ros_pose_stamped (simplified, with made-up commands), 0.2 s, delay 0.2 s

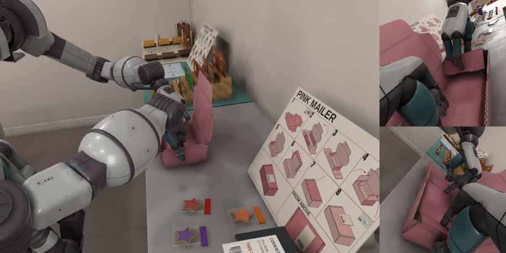R 577 -134 53, 22 11 -97, 13 98 14, 22, tips 21 25 153, 23 81 153, 9 54 93. L 585 22 56, 11 -26 -96, -57 78 -28, 0, tips 30 -54 100, 26 -59 153, 9 -54 93. Base. Camera 518 -1003 571, 10 89 -45, 99 -15 -9
right_pose: {position: {x: 0.5768, y: -0.1344, z: 0.0531}, orientation: {x: 0.072, y: 0.990, z: 0.061, w: 0.106}}
right_gripper: {position: 0.0216}
right_thumb: {thumb_x: 0.0213, thumb_y: 0.0254, thumb_z: 0.1531}
right_index: {index_x: 0.0232, index_y: 0.0809, index_z: 0.1532}
right_middle: {middle_x: 0.0087, middle_y: 0.0540, middle_z: 0.0929}
left_pose: {position: {x: 0.5847, y: 0.0216, z: 0.0556}, orientation: {x: -0.302, y: 0.943, z: -0.142, w: 0.013}}
left_gripper: {position: 0.0000}
left_thumb: {thumb_x: 0.0301, thumb_y: -0.0541, thumb_z: 0.0999}
left_index: {index_x: 0.0259, index_y: -0.0588, index_z: 0.1534}
left_middle: {middle_x: 0.0089, middle_y: -0.0545, middle_z: 0.0930}
base: {forward: 0.0000, left: 0.0000, turn_left: 0.000}

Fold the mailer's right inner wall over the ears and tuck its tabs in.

right_pose: {position: {x: 0.5768, y: -0.1353, z: 0.0481}, orientation: {x: 0.071, y: 0.991, z: 0.054, w: 0.101}}
right_gripper: {position: 0.0225}
right_thumb: {thumb_x: 0.0214, thumb_y: 0.0256, thumb_z: 0.1531}
right_index: {index_x: 0.0221, index_y: 0.0851, index_z: 0.1547}
right_middle: {middle_x: 0.0086, middle_y: 0.0541, middle_z: 0.0933}
left_pose: {position: {x: 0.5727, y: 0.0625, z: 0.0716}, orientation: {x: -0.434, y: 0.892, z: -0.123, w: -0.014}}
left_thumb: {thumb_x: 0.0301, thumb_y: -0.0546, thumb_z: 0.0996}
left_index: {index_x: 0.0258, index_y: -0.0591, index_z: 0.1535}
base: {forward: 0.0001, left: 0.0000, turn_left: 0.000}
